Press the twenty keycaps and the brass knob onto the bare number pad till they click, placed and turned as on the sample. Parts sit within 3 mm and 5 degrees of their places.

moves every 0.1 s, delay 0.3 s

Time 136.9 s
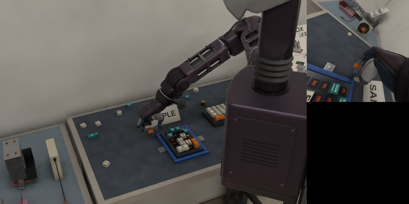C532 R490678497497600499403497478006t515525590i515551591m506536557r492535550l482534546e570603517

R511497499499457501500
R512498500499454500500i501496499
R512499500500453500500
R512499501500453500500
R512500501500453499500
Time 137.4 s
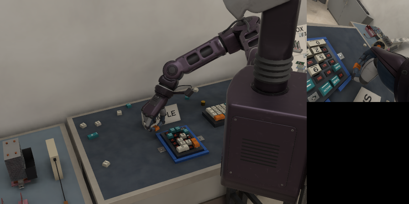C532 R495677498498600498432497426006t515525590i515551592m506536557r492535550l482534546e568604517

R512500501501454499500
R510500501501460499500
R509500500501469499500e481497498
R506503500501480499500e486494498
R503506499501490499500e488495499
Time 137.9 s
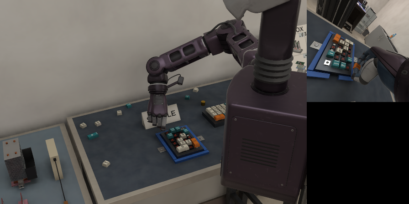C532 R500677499499600497506497400006t515525590i515551592m506536557r492535550l482534546e555606517

R501506499500496499500
hold
hold
R501499499501500500500
hold
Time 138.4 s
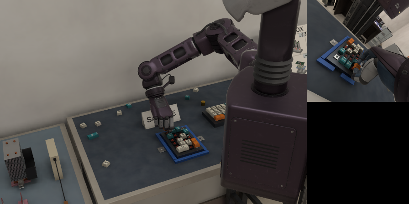C532 R503679499501600497537497407006t515525590i515551592m506536557r492535550l482534546e548605516

hold
R500500499
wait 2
R501500499500502500500
R502501500500503500500
R502503500
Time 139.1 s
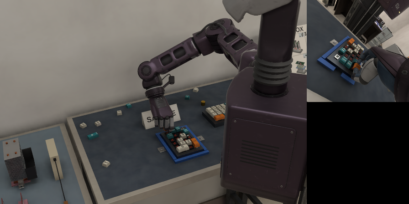C532 R503679499501600497538497407006t515525590i515551592m506536557r492535550l482534546e548605516

R501505499
hold
R500501499
hold
hold
